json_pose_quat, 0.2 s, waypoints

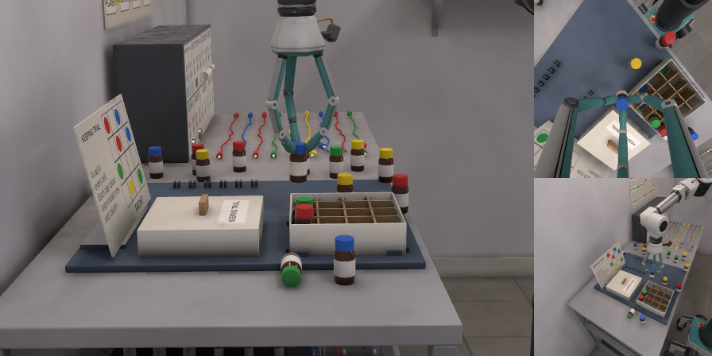R 485 95 133, 0 -1 -100, -32 95 -1, 19, tips 0 -17 198, 13 7 199, -14 8 199. Base. Camera 411 1347 403, 10 -96 -25, -100 -9 -2
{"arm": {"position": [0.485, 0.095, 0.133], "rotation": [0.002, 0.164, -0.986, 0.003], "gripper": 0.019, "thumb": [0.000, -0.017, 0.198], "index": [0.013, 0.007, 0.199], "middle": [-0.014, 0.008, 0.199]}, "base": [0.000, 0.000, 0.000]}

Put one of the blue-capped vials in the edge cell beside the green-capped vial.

{"arm": {"position": [0.478, 0.153, 0.132], "rotation": [0.000, 0.164, -0.986, 0.000], "gripper": 0.004, "thumb": [0.000, -0.003, 0.194], "index": [-0.007, -0.004, 0.191], "middle": [0.005, -0.004, 0.191]}}
